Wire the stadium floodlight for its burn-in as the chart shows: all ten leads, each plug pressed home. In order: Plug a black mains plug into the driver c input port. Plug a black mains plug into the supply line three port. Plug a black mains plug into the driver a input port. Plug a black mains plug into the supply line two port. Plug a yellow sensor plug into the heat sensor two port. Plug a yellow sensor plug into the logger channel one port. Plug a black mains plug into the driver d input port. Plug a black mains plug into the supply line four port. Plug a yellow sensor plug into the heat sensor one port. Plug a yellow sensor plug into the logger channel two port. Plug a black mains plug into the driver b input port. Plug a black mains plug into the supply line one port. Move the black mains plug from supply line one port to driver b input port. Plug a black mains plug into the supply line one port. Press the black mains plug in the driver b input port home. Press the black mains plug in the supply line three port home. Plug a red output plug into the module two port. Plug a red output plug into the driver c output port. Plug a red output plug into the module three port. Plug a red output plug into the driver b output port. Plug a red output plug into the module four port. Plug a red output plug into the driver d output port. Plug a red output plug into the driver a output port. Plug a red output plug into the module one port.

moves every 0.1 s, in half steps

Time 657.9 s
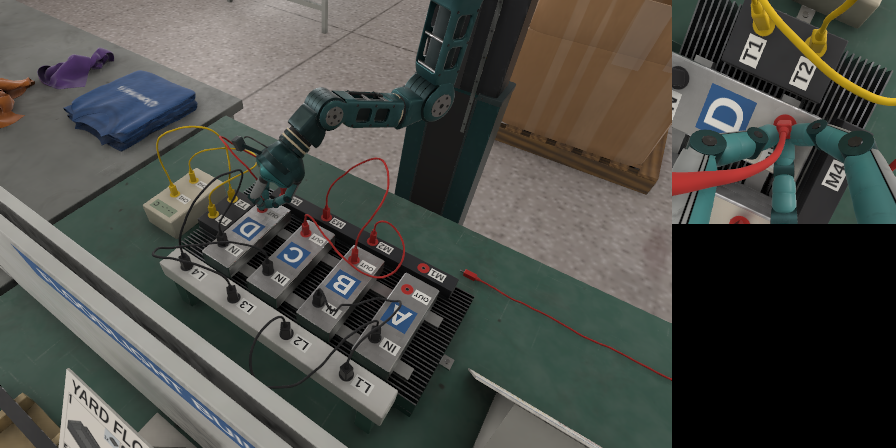C547 R466663415465594501562522575002t500487649i512507650m499501650e554624459

R500510500t501509495i488491492m505498497
R500506500t500499500i500500501m499500500
Rt500499500i501500500m499501500
R500506500t500498500i501501500m498501500
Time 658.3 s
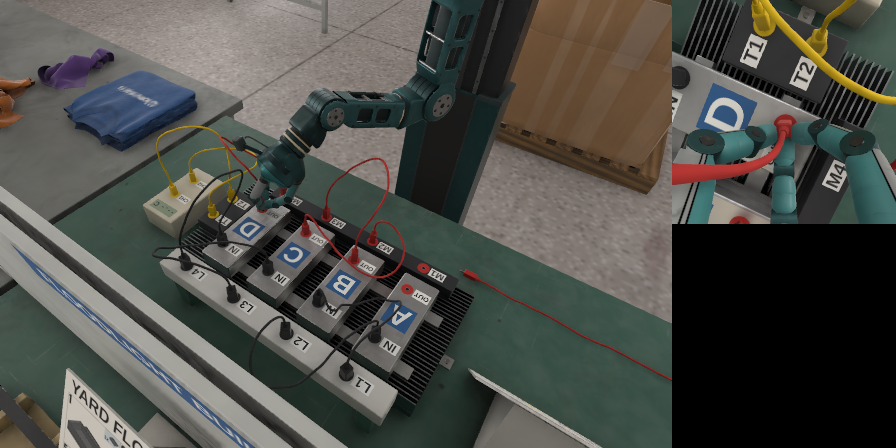C547 R466663414465593501562523575005t500485650i513508651m498501650e554624459

Rt500498500i501501499m498501500
Rt500497499i502501499m497502500
Rt500498500
R500500500
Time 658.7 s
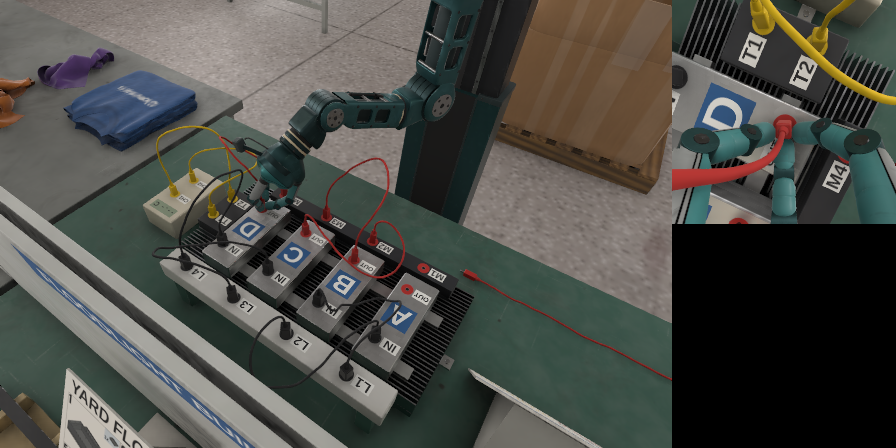C547 R466664415465594501562522575010t500482649i515509650m495503650e554624460

Rt500494502i505503502m491505502
Rm486508502
Rt500496502m487508502
Ri502501501m491505501
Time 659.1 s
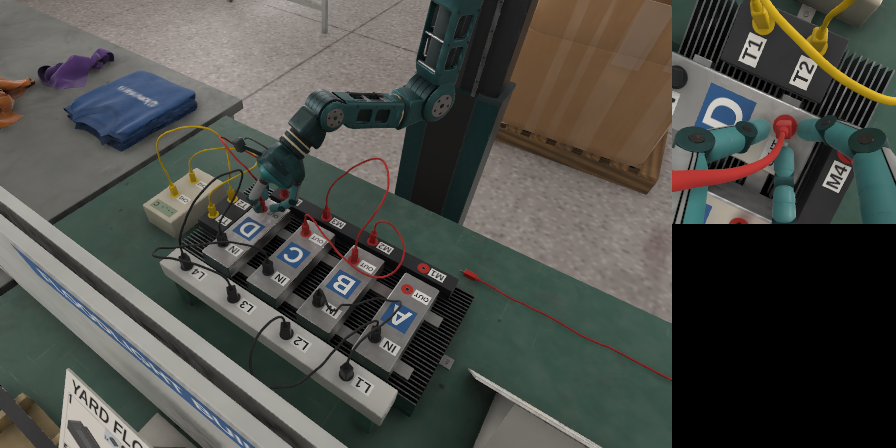C547 R466664415465594501562522575026t500477651i519511651m484509652e554624460

hold
Rm497502501
hold
Rm497502501
Rt500499500
R504492500m496502501
R510474500
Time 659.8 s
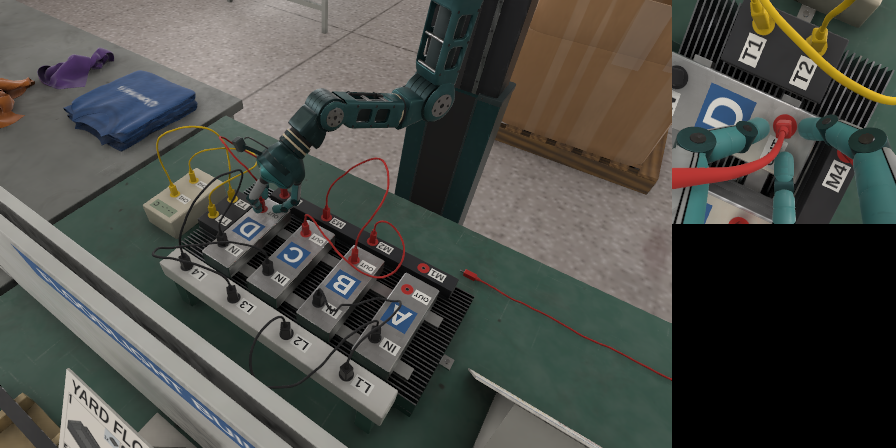C547 R466663415465594501562522575030t500476652i520512652m480512652e554624460

R518454501m499501500
R524438501m501500500
R528428501
R530426501
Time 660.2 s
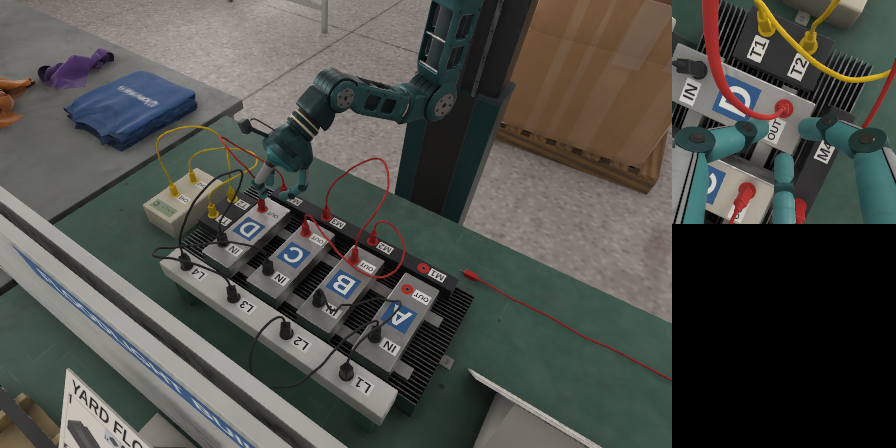C547 R471651415465594501562523575031t500476652i520512652m479512653e555624460

R528432501
R524440503
R518456503
R510478500
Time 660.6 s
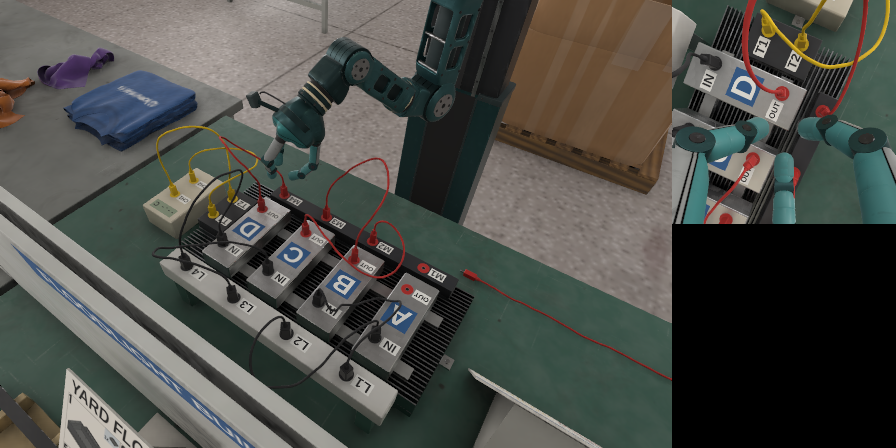C547 R476640415465594501562523575031t500476652i520512652m479512653e554624459

R502494500
hold
hold
hold
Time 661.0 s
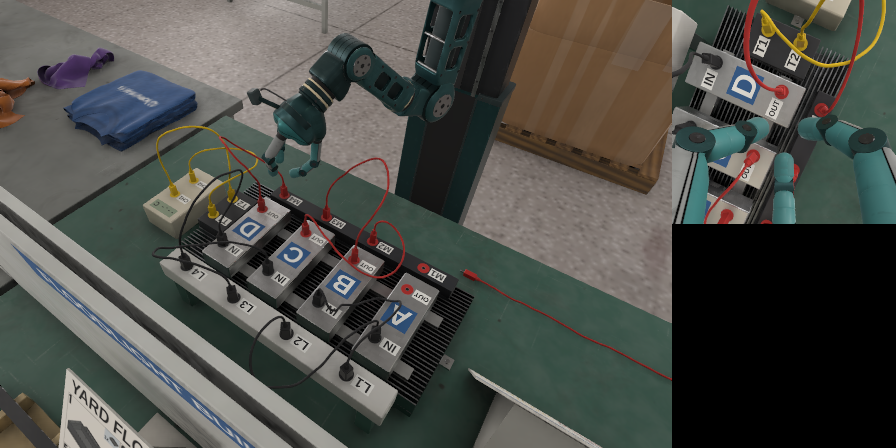C547 R476638415465594501562522575031t500476652i520512652m479512653e553624459

R502488494510486508500t500502500i499500501m502499500
R505474486519472517500t500502499i497498499m504498498
R509466478529460523500t500512495i485491493m516491492
R511464474535452525500t500501500i499499500m501499500
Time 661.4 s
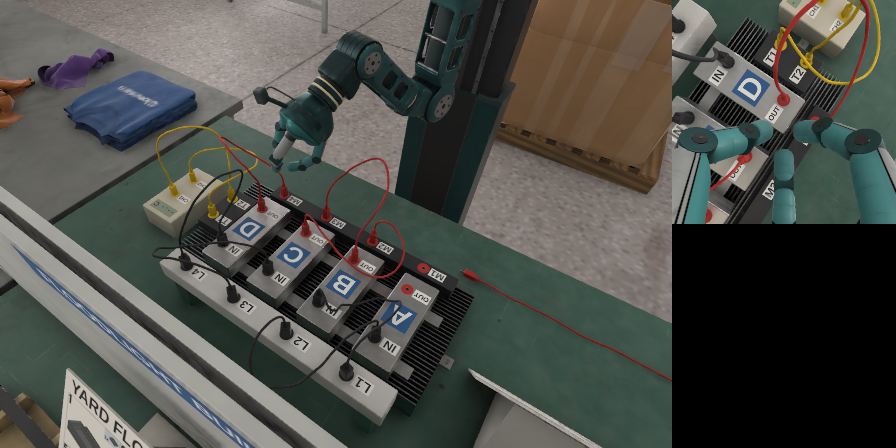C547 R477633412452588507542516589015t500483650i513507649m487507649e553624458

R511466468539446528500t500509496i488493494m512493494
R513470465541446528500t500496503i506503504m494503504
R516472461541446528500t500503499i495497498m504498498
R516474457539444528500t500510496i487493493m512493493
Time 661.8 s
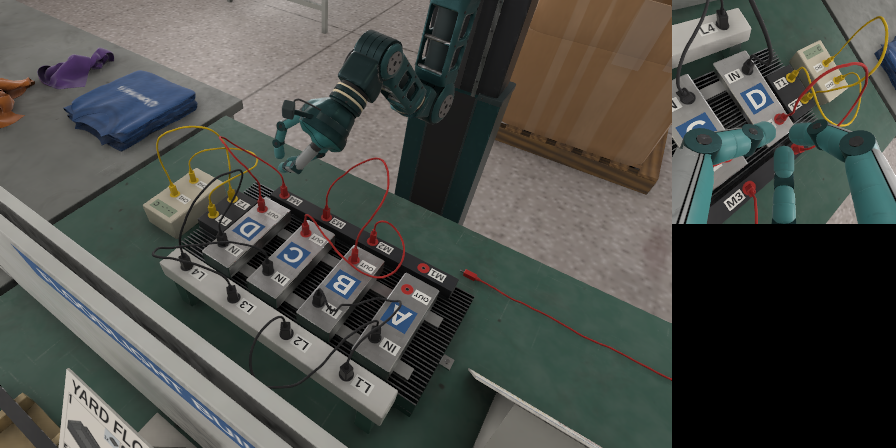C547 R479627406435575508508496600014t500483651i512507650m487507650e553624457

R518476455539444528500t500497502i505503503m495503503
R520478451539444528500i509505504
R520480449537444527500m490506505
R522482447537444527500
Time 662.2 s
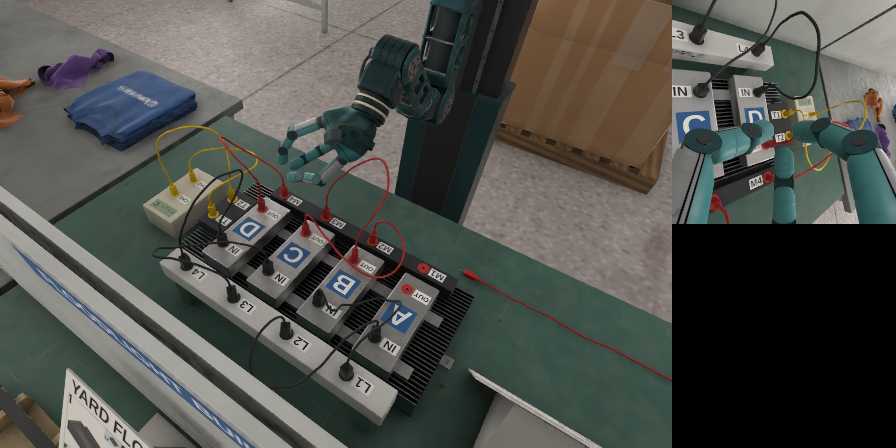C547 R483621394418557495469463588022t500480652i516509652m484509652e553624455

R526484445537444529500
R528486443535442529500
R532486441535442529500
R534486441535442531500
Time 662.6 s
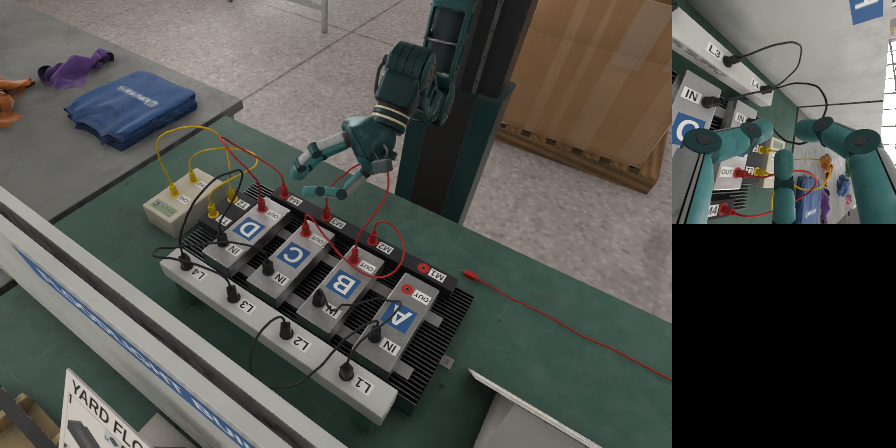C547 R490618382414542473450435557023t500480653i517510652m483510652e554624453

R538488439533442531500
R540492442533442531500
R544496442533442531500
R546498444531442531500
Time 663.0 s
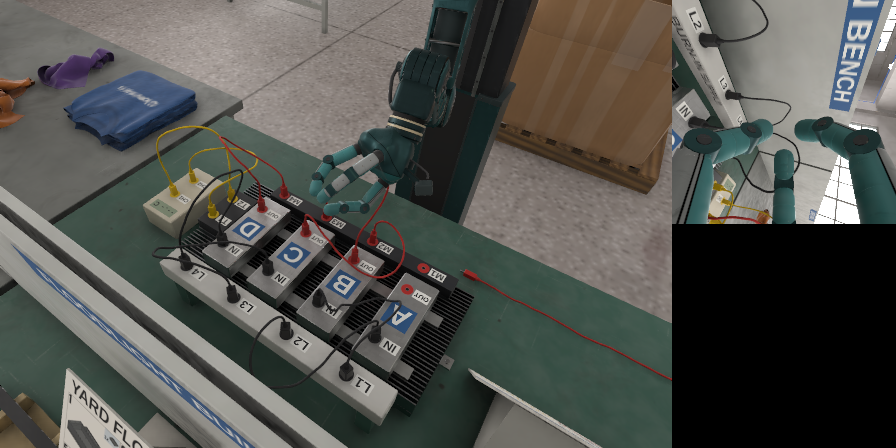C547 R498616370420533450451416523023t500480653i517510652m483510652e554624451

R550498446531442531500
R552502450531440531500
R554506452531440533500
R556510456531442533500
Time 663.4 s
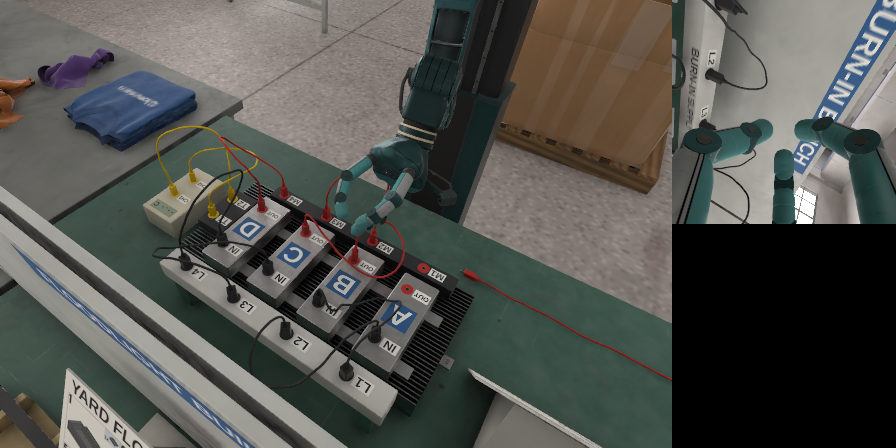C547 R511616358442530424474405482023t500480653i517510652m483510652e554623449

R558514460531440531500
R557516464531440531500
R559520468531440531500
R557524472531442531500
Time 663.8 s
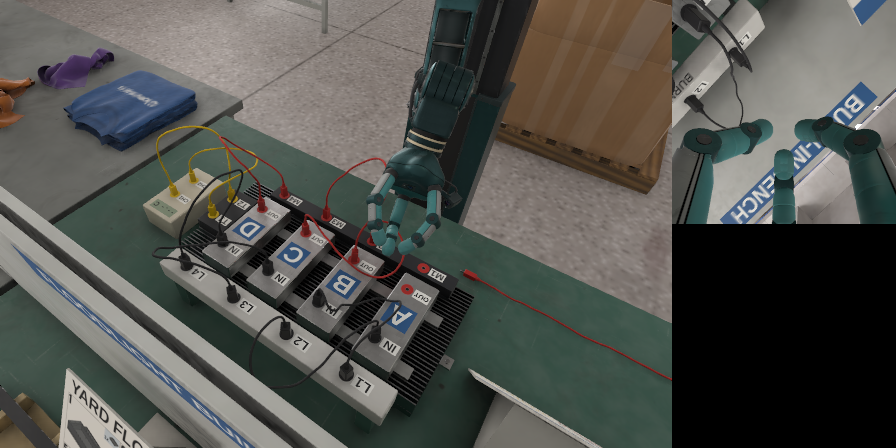C547 R524621351470538413509410457023t500480653i517510652m483510652e554623445

R557528478531440529500
R555532484533440529500
R554534490533440529500
R550534494531444527500
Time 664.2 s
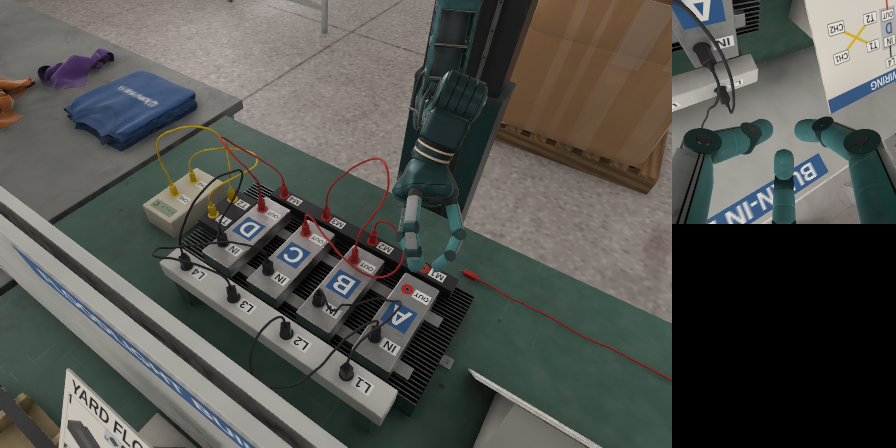C547 R536628348497555416547427451023t500480653i517510652m483510652e554622441

R532524497521464517500
hold
hold
hold
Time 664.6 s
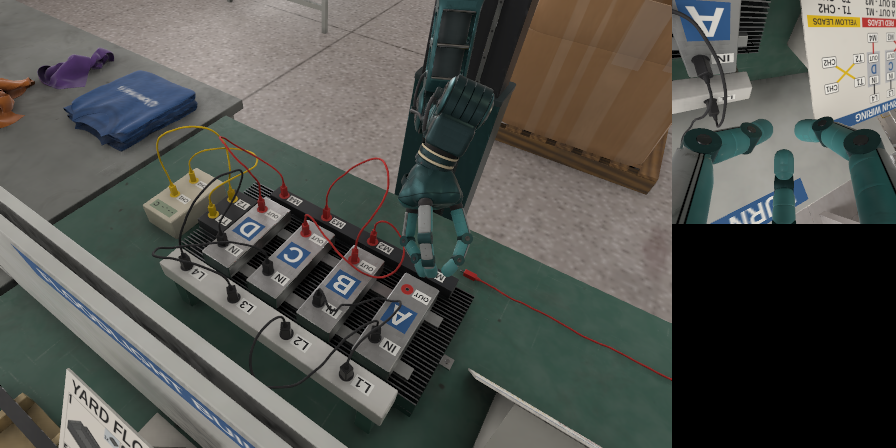C547 R539630348503560420556433452023t500480653i517510652m483510652e555621439

hold
R518516501514476511500
R538532501527452521500
R546542506535442525500
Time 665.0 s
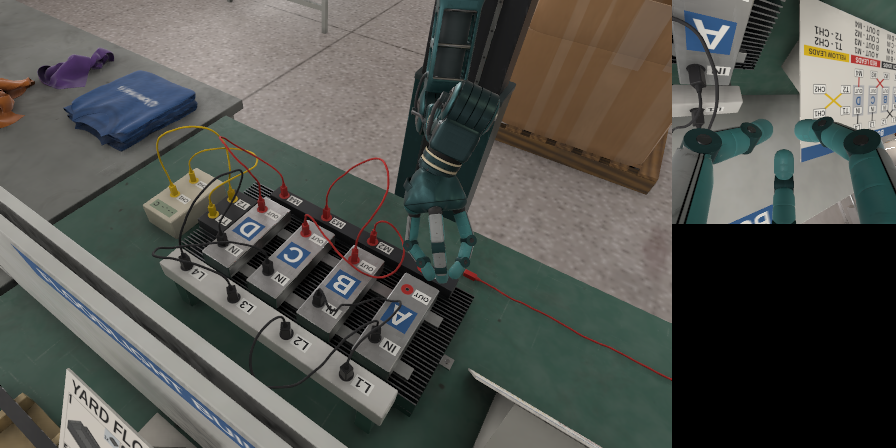C547 R544634348513570430572444458023t500480653i517510652m483510652e555621437

R544544512537442525500
R539542516539440524500
R537542517539440522500
R535540519539442522500
